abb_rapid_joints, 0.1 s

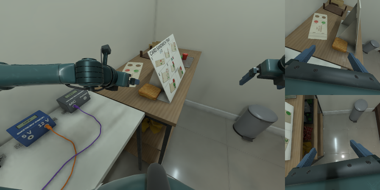R joints 136 67 -130 103 -99 69 46, 524 -414 196, 50 -17 -85, -22 -97 7, 110. L joints 99 50 -95 127 -138 67 76, 517 127 185, 80 -19 -57, -23 -97 0, 106. Torso joints 357. Base. Head 6 40. Camera 113 9 445, 76 8 -64, 10 -99 0
T_ROB_R: MoveAbsJ [136.2,67.4,-130.5,103.1,-98.6,69.5,46.0], vmax, fine, tool0;
T_ROB_R: g_MoveTo 110.0;
T_ROB_L: MoveAbsJ [98.6,50.0,-95.1,127.0,-137.5,67.3,76.1], vmax, fine, tool0;
T_ROB_L: g_MoveTo 106.3;
Set_torso [357.4];
Set_base [0.0,0.0,0.0];
Set_head [6.0,40.0];

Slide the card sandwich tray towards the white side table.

T_ROB_R: MoveAbsJ [136.2,67.4,-130.5,103.1,-98.5,69.5,46.0], vmax, fine, tool0;
T_ROB_L: MoveAbsJ [95.8,48.3,-95.9,117.5,-139.5,62.6,73.6], vmax, fine, tool0;
T_ROB_L: g_MoveTo 104.3;
Set_base [-0.1,0.0,0.0];
